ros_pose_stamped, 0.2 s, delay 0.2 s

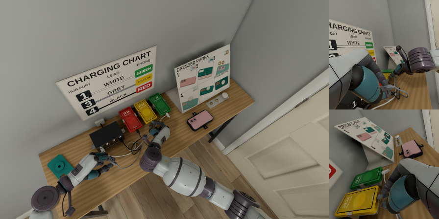R 811 -237 47, 84 -9 -54, -16 -98 -9, 0, tips 21 45 153, 24 72 155, 9 56 79. L 724 52 124, -8 -70 -71, -50 64 -58, 0, tips 22 -44 153, 24 -69 155, 8 -55 83. Base. Camera 476 12 926, 38 -35 -86, -56 -83 9
right_pose: {position: {x: 0.8108, y: -0.2369, z: 0.0466}, orientation: {x: 0.872, y: -0.090, z: 0.482, w: 0.000}}
right_gripper: {position: 0.0000}
right_thumb: {thumb_x: 0.0207, thumb_y: 0.0448, thumb_z: 0.1528}
right_index: {index_x: 0.0241, index_y: 0.0720, index_z: 0.1546}
right_middle: {middle_x: 0.0086, middle_y: 0.0559, middle_z: 0.0790}
left_pose: {position: {x: 0.7245, y: 0.0521, z: 0.1239}, orientation: {x: 0.228, y: -0.896, z: 0.356, w: 0.136}}
left_gripper: {position: 0.0000}
left_thumb: {thumb_x: 0.0222, thumb_y: -0.0438, thumb_z: 0.1530}
left_index: {index_x: 0.0244, index_y: -0.0694, index_z: 0.1548}
left_middle: {middle_x: 0.0085, middle_y: -0.0553, middle_z: 0.0830}
base: {forward: 0.0000, left: 0.0000, turn_left: 0.000}

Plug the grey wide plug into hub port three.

right_pose: {position: {x: 0.8179, y: -0.2366, z: 0.0457}, orientation: {x: 0.871, y: -0.092, z: 0.482, w: -0.001}}
right_thumb: {thumb_x: 0.0258, thumb_y: 0.0589, thumb_z: 0.1487}
right_index: {index_x: 0.0261, index_y: 0.0559, index_z: 0.1488}
right_middle: {middle_x: 0.0086, middle_y: 0.0551, middle_z: 0.0796}
left_pose: {position: {x: 0.7251, y: 0.0520, z: 0.1227}, orientation: {x: 0.228, y: -0.896, z: 0.356, w: 0.136}}
left_gripper: {position: 0.0001}
left_thumb: {thumb_x: 0.0229, thumb_y: -0.0481, thumb_z: 0.1520}
left_index: {index_x: 0.0247, index_y: -0.0651, index_z: 0.1535}
left_middle: {middle_x: 0.0085, middle_y: -0.0553, middle_z: 0.0825}
base: {forward: -0.0001, left: 0.0001, turn_left: 0.000}
